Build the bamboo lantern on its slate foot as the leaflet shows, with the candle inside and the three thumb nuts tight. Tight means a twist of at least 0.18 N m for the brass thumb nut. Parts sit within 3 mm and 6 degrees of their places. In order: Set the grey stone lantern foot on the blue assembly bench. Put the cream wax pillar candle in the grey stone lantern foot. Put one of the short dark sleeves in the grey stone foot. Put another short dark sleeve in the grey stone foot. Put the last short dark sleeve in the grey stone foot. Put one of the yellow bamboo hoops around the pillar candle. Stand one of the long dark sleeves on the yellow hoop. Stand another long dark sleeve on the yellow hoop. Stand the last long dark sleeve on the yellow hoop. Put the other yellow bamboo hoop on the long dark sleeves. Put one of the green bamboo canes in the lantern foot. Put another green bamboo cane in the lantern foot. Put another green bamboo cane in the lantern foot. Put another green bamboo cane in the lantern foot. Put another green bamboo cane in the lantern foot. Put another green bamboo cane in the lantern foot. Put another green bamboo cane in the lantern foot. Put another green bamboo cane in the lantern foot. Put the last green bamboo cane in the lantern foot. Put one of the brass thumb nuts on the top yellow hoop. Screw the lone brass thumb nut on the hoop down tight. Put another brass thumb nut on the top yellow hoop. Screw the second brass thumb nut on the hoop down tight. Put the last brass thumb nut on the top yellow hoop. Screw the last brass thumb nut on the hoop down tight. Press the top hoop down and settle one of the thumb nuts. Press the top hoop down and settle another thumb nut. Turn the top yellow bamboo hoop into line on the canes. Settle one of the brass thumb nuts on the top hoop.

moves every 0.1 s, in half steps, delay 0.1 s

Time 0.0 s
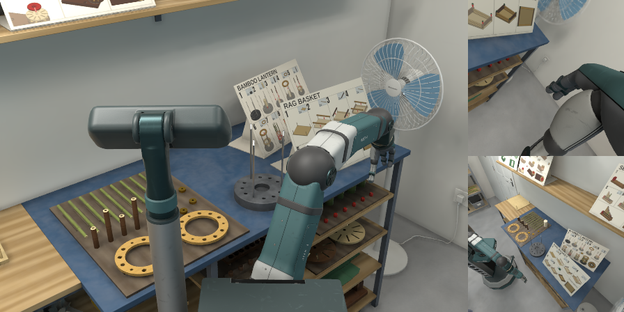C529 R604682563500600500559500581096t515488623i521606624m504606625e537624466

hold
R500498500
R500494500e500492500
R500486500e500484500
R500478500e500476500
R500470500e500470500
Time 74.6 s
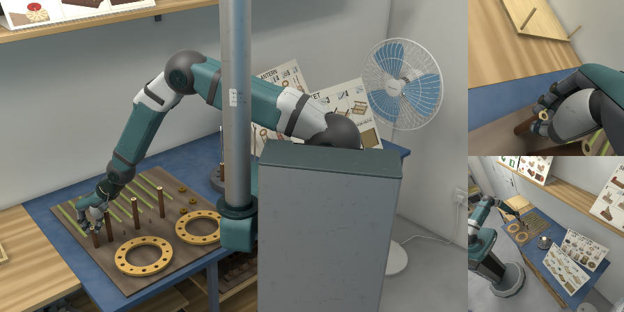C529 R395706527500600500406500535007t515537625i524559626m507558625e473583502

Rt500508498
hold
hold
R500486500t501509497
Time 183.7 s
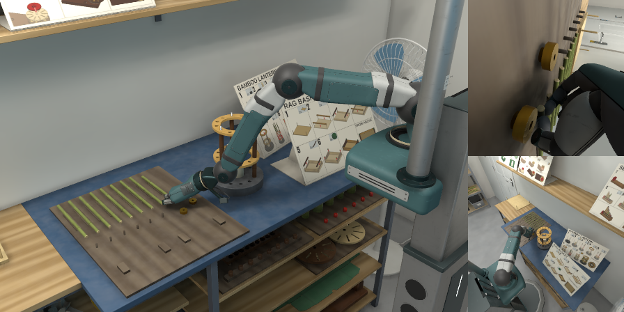C529 R443722586453561564420500441000t517536606i519555607m507544565e535612564

Rt500495501i499505500m500500501
Rt500497500i499505500m500500501
Rm500500504
Rm500500506
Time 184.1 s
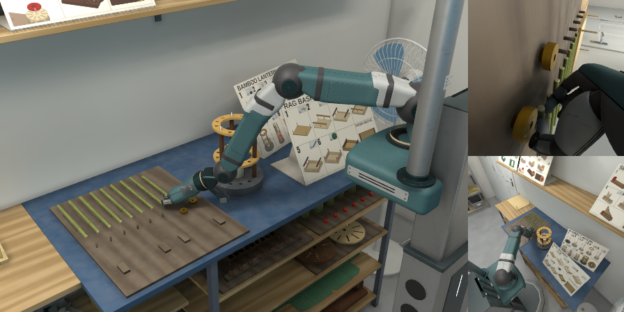C529 R443722586453561564420500441005t517532607i518560608m507544567e535612564

R500500500m500500506
R498504500m500499503
R496506500m500500502
R496506500
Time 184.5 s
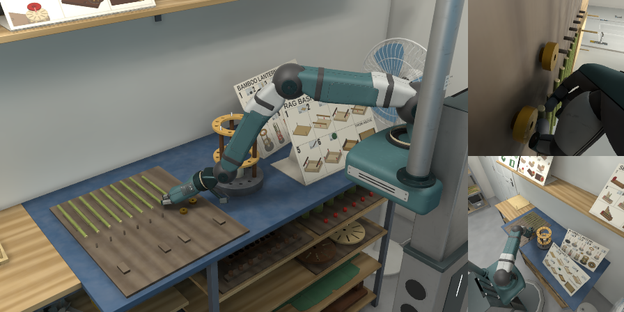C529 R443722586453561564420500441005t517532606i518561608m507543573e535612564

hold
hold
Rt501505500i501495500
hold
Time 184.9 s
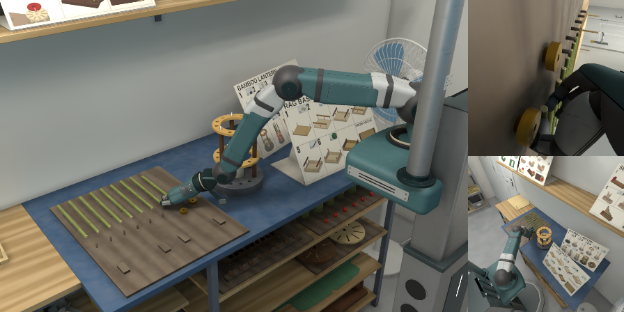C529 R442723586453561564420500441005t517532606i518561608m507543574e535613564

hold
R502502500502500500500t500502500i500495500
Rt500500499i500497499
R500502500500500500500t501507496i502492495m500500498
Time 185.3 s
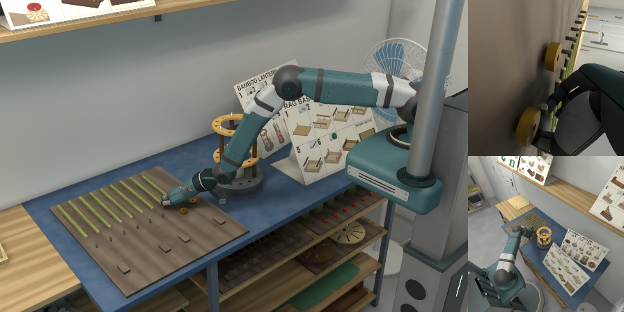C529 R442722586452560564420500440000t517536607i518557608m507543574e535613564

R500502502t502513492i503487491m500500497
Rt502514491i503486490m500500497
Rt502516491i503484490m500500497
Rm500500497
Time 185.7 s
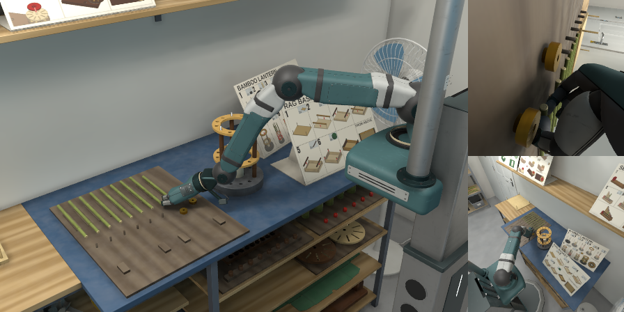C529 R442722586452560564420500440000t518536606i519556607m507543571e535613564

Rm500500497
Rm500500497
hold
Rm500500497
hold
R500500502
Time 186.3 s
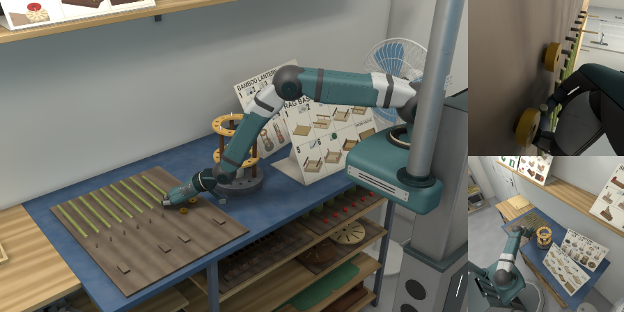C529 R442722586452560564420500440000t517536606i519556608m507544565e535613564

R498492500496502498500m500501498
R496482498492504494500
R494472494490504492500t502512493i503488493m500501498
R492464492486506491500t501508495i502492495m500501498
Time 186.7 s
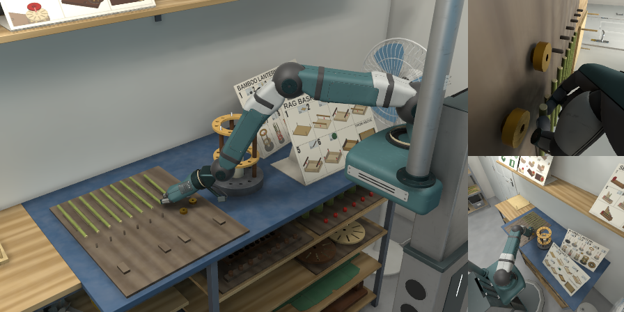C529 R442720586455564562419500442000t518536606i519556608m507544563e535611564

R490458490481510489500t500507496i501493496m500501499
R485452489477512487500
R483448485475514485500
R481446481473516483500
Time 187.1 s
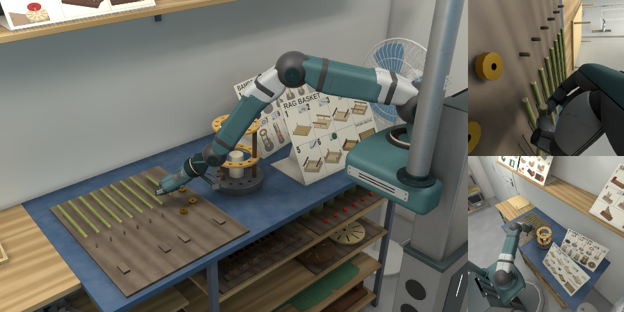C529 R439712583466576555415499448000t518536606i519556608m507545562e537603563

R481446479471518483500t501508496i502492495
R481446479471520485500t501507496i502493496
R481448477471522489500
R483452477474524491500
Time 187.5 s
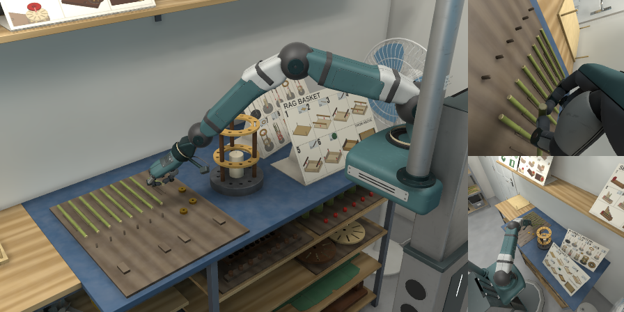C529 R436701578482589542408500461000t518536606i520556608m507545562e538597561

R487456481474524491500
R491458484474526491500
R495462486474528493500
R502464490476528497500
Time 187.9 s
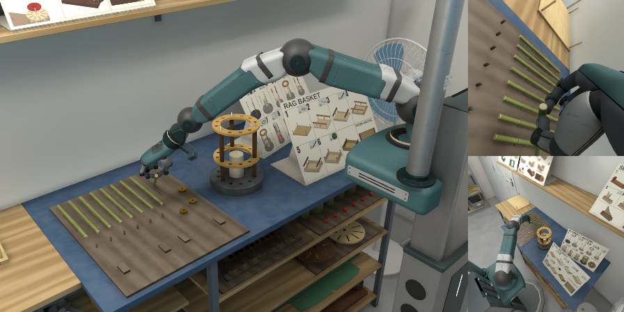C529 R434692574494596527402500479000t518536606i520556608m507545562e539594560

R508464494478528499500
R512464499478530499500
R518468505478530499500
R522466507478530501500
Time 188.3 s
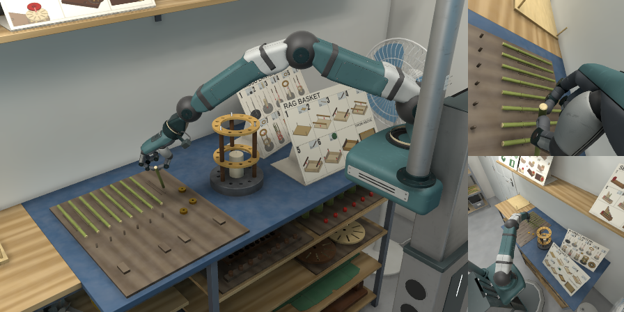C529 R436684572499599510400499500000t518536606i520556608m507545562e541589560

R524464507478530501500
R526460507478530503500
R526456509480530505500
R528450509480530505500
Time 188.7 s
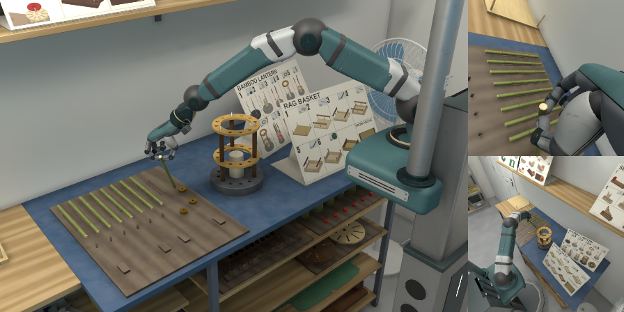C529 R441677573498600495403499523000t518536606i520556608m507545562e545580561

R528448509480528507500
R526452509482526507500
R522458507484522505500
R518464505486518505500
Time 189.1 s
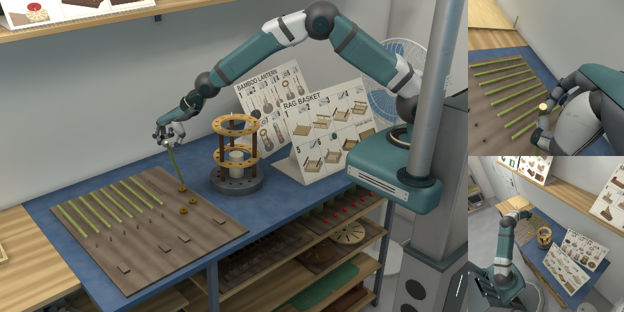C529 R446666574490598482410499543000t518536606i520556608m507545562e552570561

R514472503488516505500
R512478503492512502500
R508484504494508502500
R504490502
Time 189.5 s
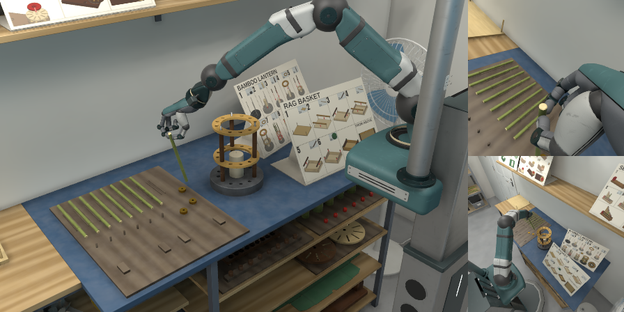C529 R449660575485596476415500552000t518536606i520556608m507545562e557565561

R502496502498502500500
hold
hold
R500498500
R500492500
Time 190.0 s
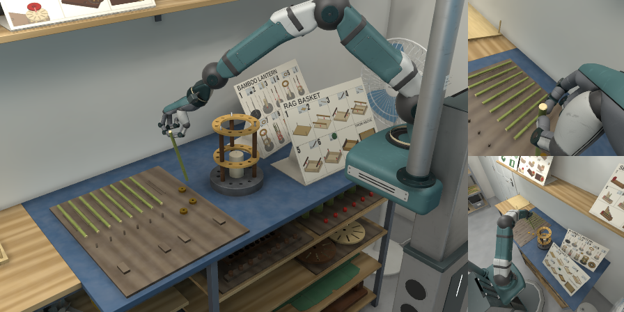C529 R450660575484596475415500553000t518536606i520556608m507545562e558564561

R500486500
R502478500
R502468500
R500458500
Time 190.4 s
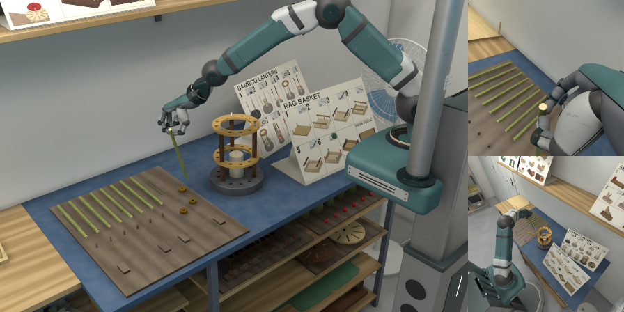C529 R450657575485596475415500553000t518536606i520556608m507545562e559563561

R500452500
R500444502
R504442502
R506440504500502500500
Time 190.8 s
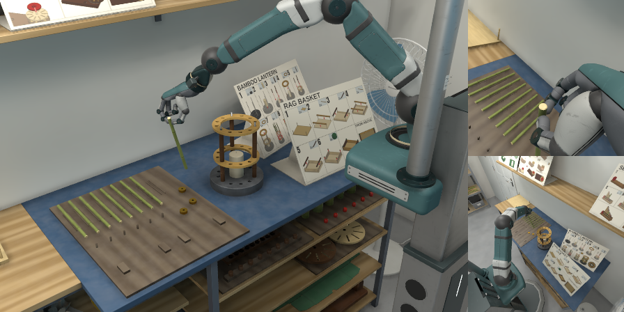C529 R450647575484596475415500553000t518536606i520556608m507545562e562560560

R508440506498502500500
R514442507498504502500
R520446509498506502500
R529448513496508502500
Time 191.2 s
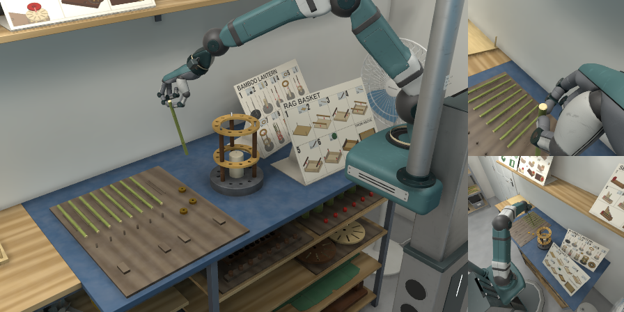C529 R451634576483595475416500555000t518536606i520556608m507545562e568555559

R533450516496508502500
R539458520496510502500
R543464524496512504500
R547472526494514504500
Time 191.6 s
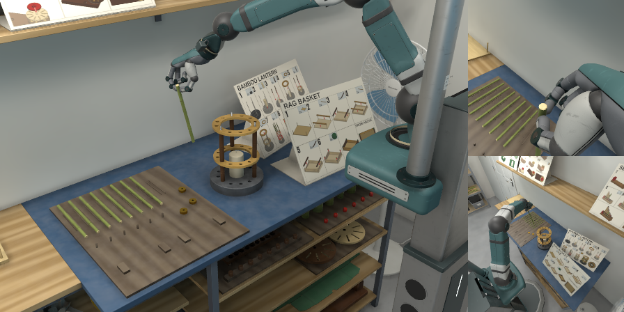C529 R458624579480594474420500560000t518536606i520556608m507545562e576549559

R549476526494514504500
R551482528494514504500t501506497i500492495
R553486530494516504500
R555490529494516504500
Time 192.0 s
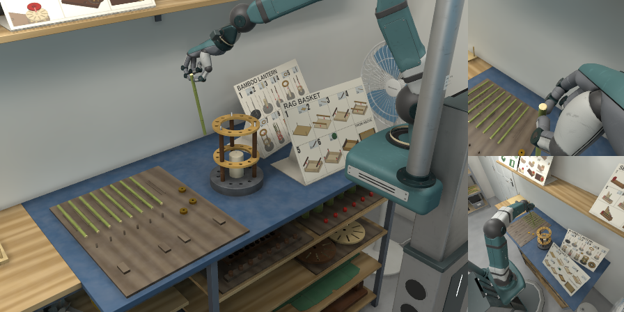C529 R468619584473592472427499568000t518536606i520556608m507545562e586544558

R555492529494516504500t502508496m500500501
R555492529494516504500t501507497i501493496
R555490529494516504500
R555490529494516506500t501508496i502492495
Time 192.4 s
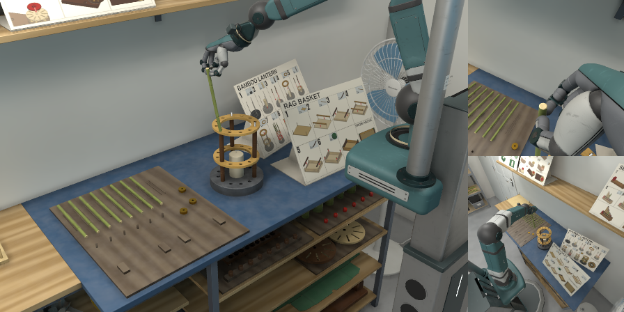C529 R479617590466590472436500577000t519536606i519555608m507545563e596541557

R556490531494518506500
R555492529494518504500t501507497i502493496
R555492529494516504500
R555492529496518506500
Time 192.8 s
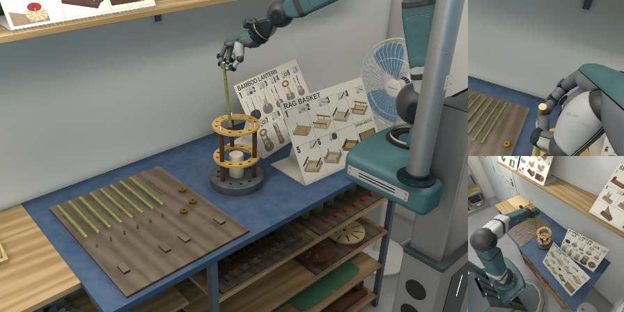C529 R491615596458587473446501584000t519536606i520555608m507545563e606539554

R553490530496518506500i500493495
R549492528496516504500
R543494524496514504500
R535500518496512504500
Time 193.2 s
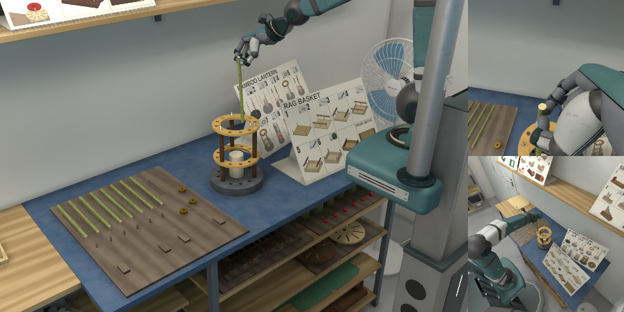C529 R501613602451584476457501590000t519536606i519555608m507545563e614538551

R527504515498510502500
R519512511498506502500
R512516507500504500500
R508518506500502500500
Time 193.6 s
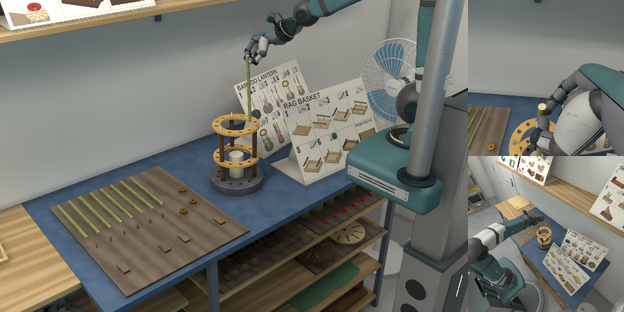C529 R507613605447582478464502593000t519536607i519555608m507545563e618538549

R504516504
hold
hold
R500500500
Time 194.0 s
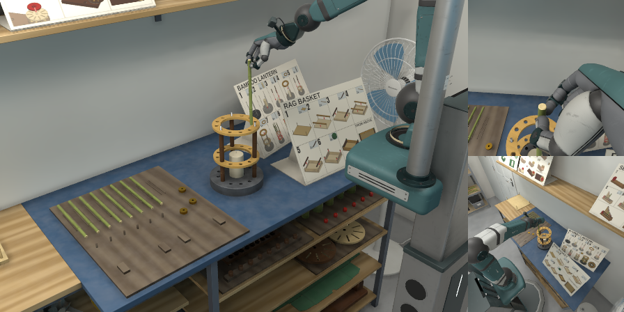C529 R508617606447582478464502593000t519536607i519555608m507545563e617538550

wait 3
R502502500500502502500
R502504500500502504500
R502506500500502504500
R500506500
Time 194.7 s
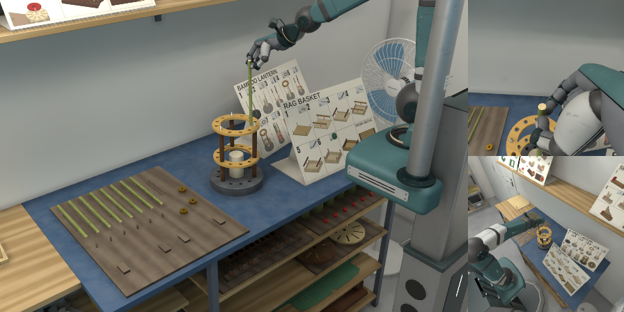C529 R508617606446581478465502594000t519536607i519555608m507545563e617538550

R500508500498502502500
hold
R502502500500500500500
hold
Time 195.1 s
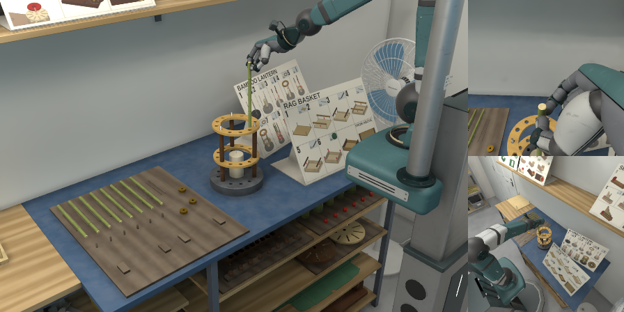C529 R508618606444580478466502594000t519536607i519555608m507545563e617538550

hold
R498504502
R498508502
R498510502
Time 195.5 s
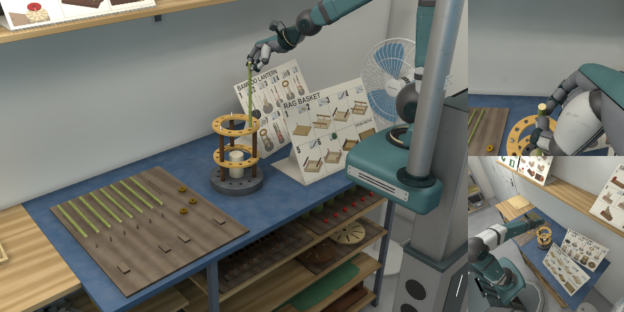C529 R508619606445580479466502594000t519536607i519555608m507545563e617538550

R500512502
R500512502
R500510502
R500508500t500507496
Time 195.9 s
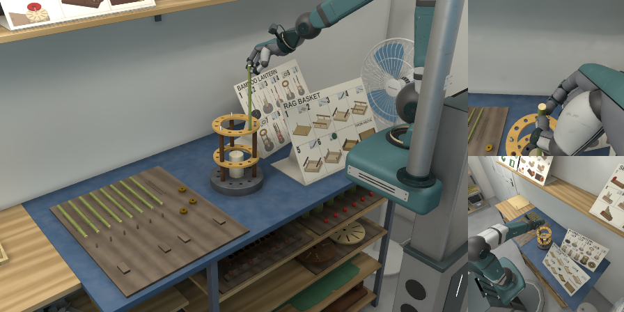C529 R508621606445580479466502594000t519536607i519555608m507545563e615538551

R502506500
hold
hold
R500500500
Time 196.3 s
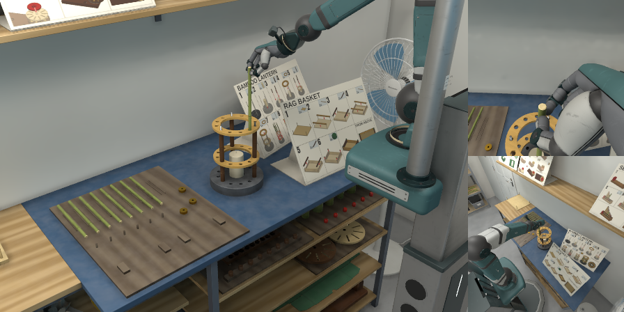C529 R508622606445580479466502594000t518536606i519555608m507545563e615538551

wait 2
R500502500
R500506500
R500508500
R500506500
hold
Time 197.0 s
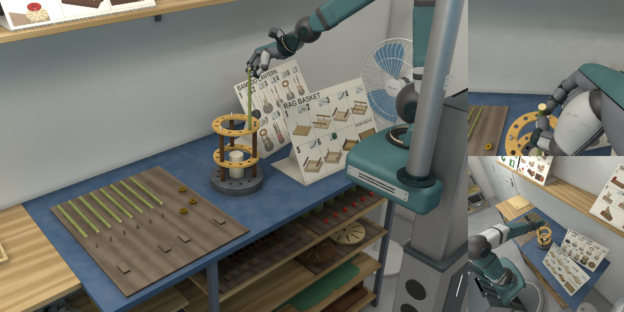C529 R508624606445580479466502594000t518536606i519555608m507545563e614538551

hold
hold
R500506500
R500512500
R500520500
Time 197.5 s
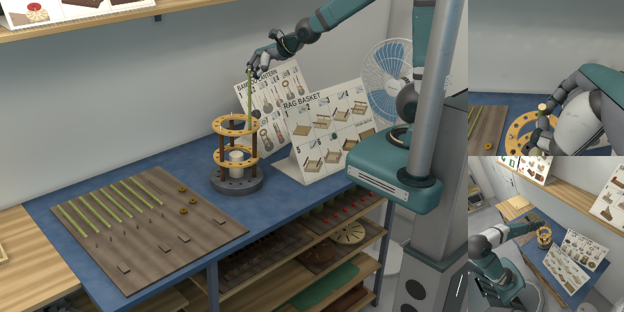C529 R508625606445580479466502594000t518536606i519555608m507545563e614538552

R502526502
R502534500
R502540500500500502500
R500546500
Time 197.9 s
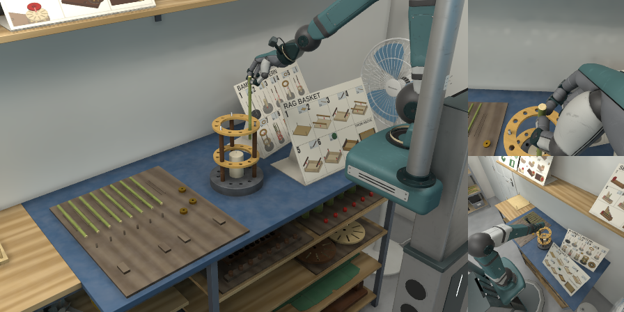C529 R508631606445580479466502594000t518536606i519555608m507545563e611538553

R500548500
R502548500
R502542500
R502532502
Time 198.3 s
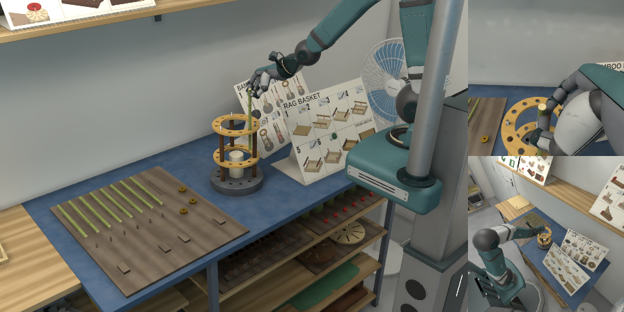C529 R508641606444580479466501594000t518536606i519555608m507545563e605539557

R500526500
R500518500
R500510500
R502504502
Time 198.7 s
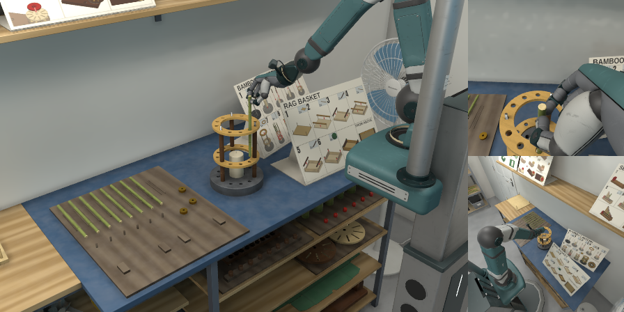C529 R508646606444580479466501594000t518536606i519555608m507545563e601540560

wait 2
R500500500
hold
R500504500
R500508500
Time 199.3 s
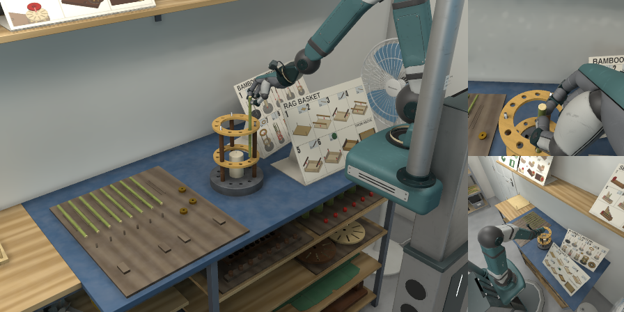C529 R508646606444580479466501594000t518536606i519555608m507545563e600540560

R500512500500500502500
R500512500
R500510500
R500510500
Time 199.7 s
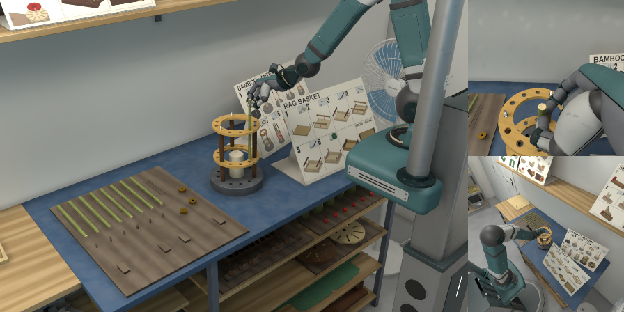C529 R508649606443580479466501594000t518536606i519555608m507545563e599541561

R500512500
R500512500t499507496i501493496
R500512500
R500512500
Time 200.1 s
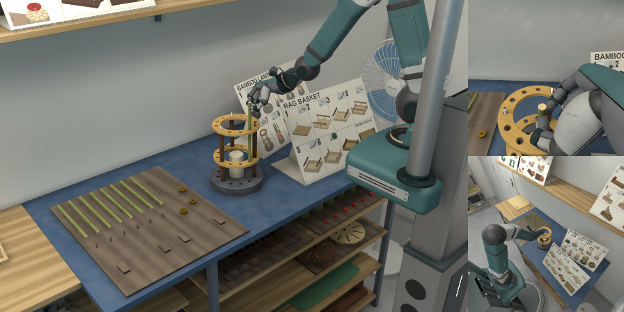C529 R508651606443580479466501594000t518536606i519555608m507545563e597541562

R500512500
R500510500
R502510500
R502512500
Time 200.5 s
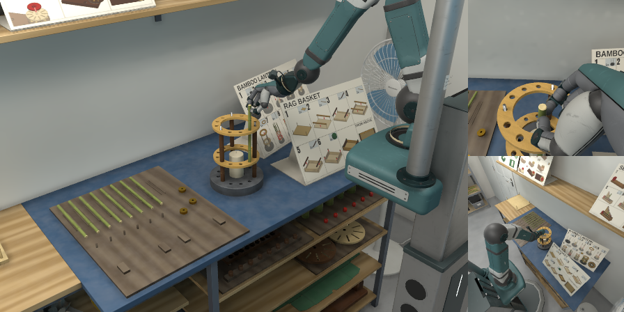C529 R508653606443580479466501594000t517536606i519555608m507545563e595542563

R500512500
R500510500
R500510500
R500512500
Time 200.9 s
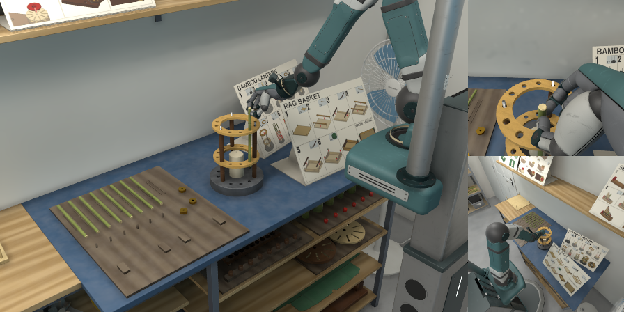C529 R508656606443580479466501594000t517536606i519555608m507545563e593543564

R500512502
R500510502
R500510500
R502512500
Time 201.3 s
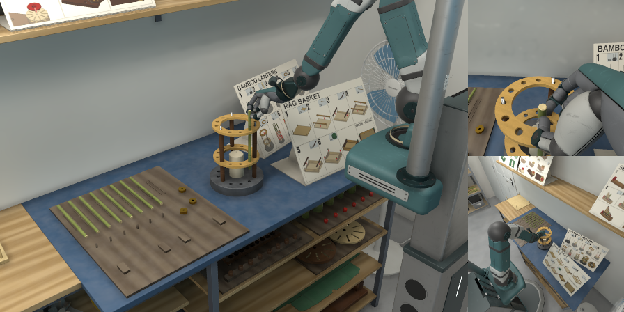C529 R508658606443580479466501594000t517536606i519555608m507545563e591544566

R502512500
R500512500
R500510500
R500510500
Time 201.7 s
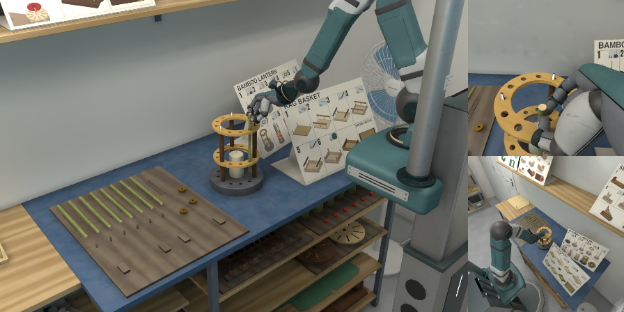C529 R508661605443580479466501594000t517536606i519555608m507545563e589545567

R500510500
R500512500
R500512500
R500512500
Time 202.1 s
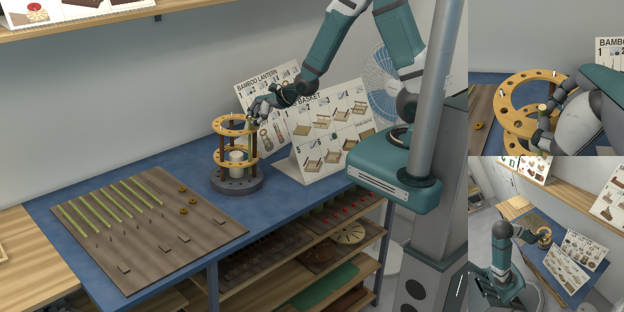C529 R508663605443580479466501594000t517536606i519555608m507545563e587546568

R500510502
R500510502
R502510500
R502510500
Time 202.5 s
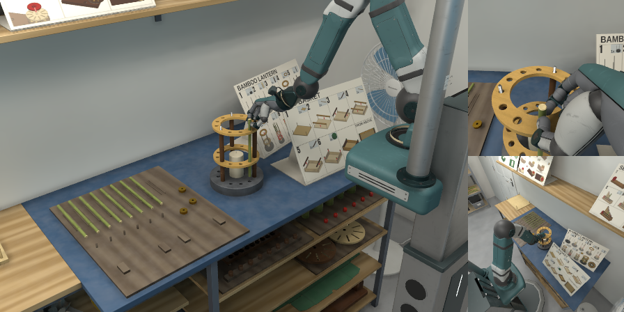C529 R508666606443580479466501594000t517536606i519555608m507545563e585547569

hold
hold
Rt501509495i502492495
Rt501511494i502490494
Rt501509495i502492495
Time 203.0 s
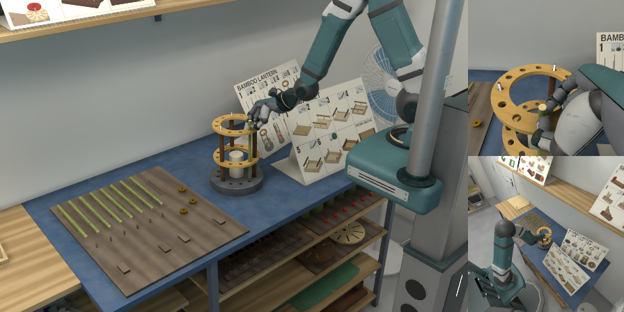C529 R508666606443580479466501594000t517536606i519555608m507545563e584548570

Rt500503499i500497499
Rt500499500i500501500
Rt500496501i499503500
Rt500494501i499506500
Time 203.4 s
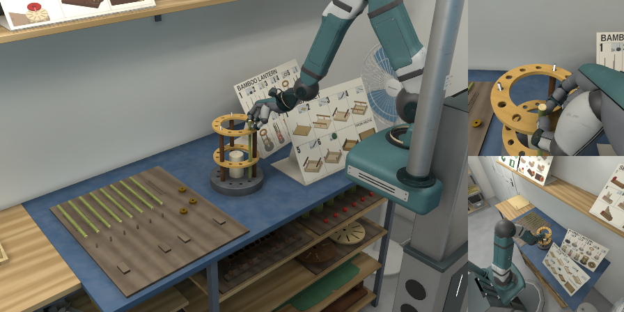C529 R508666606443580479466501594000t517536606i519556608m507545563e584548570

Ri499508500m500498504
Rt500497500m500499505
Rm499500508
Rm499500507
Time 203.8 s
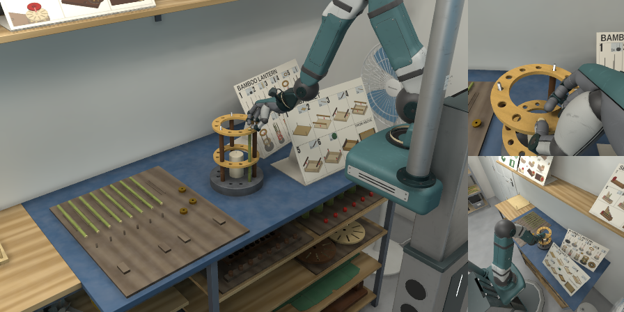C529 R508666606443580479466501594008t517530607i518563608m507544566e584548570

Rm499500507
Rt501500500m500501508
Rm500501508
hold
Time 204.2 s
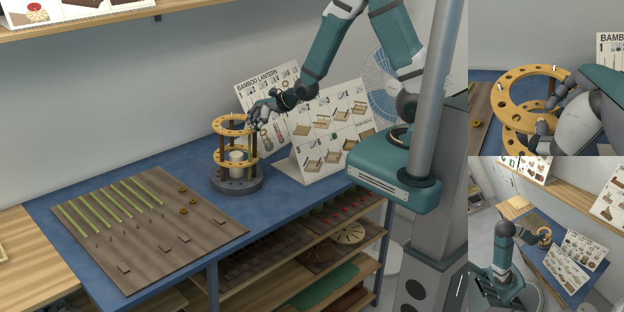C529 R508666606443580479466501594009t517530607i518565608m506544574e584548570

R498498500m500500504
R498482500m500501502
R498462500500498500500
R494442496504496498500m500501497
